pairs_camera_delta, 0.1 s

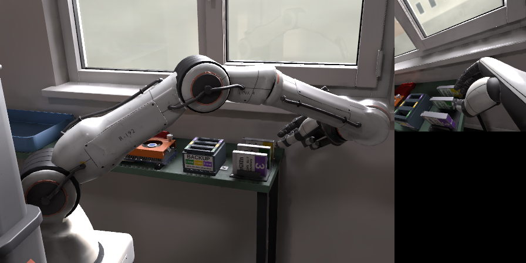R 252 21 1164, -71 43 55, 41 -38 83, 23, tips 21 44 177, 33 89 178, 9 88 178, -14 57 94, -30 56 84. Base. Camera 546, -4 -94 -35

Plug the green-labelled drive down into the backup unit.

position x=-3 y=+6 z=+5 grip=+1 thumb thumb_x=+0 thumb_y=+0 thumb_z=+0 index index_x=+0 index_y=+0 index_z=+0 middle middle_x=+0 middle_y=+0 middle_z=+0 ring ring_x=+0 ring_y=+0 ring_z=+0 little little_x=+0 little_y=+0 little_z=+1 | base forward=+0 left=+0 turn_left=+0.0
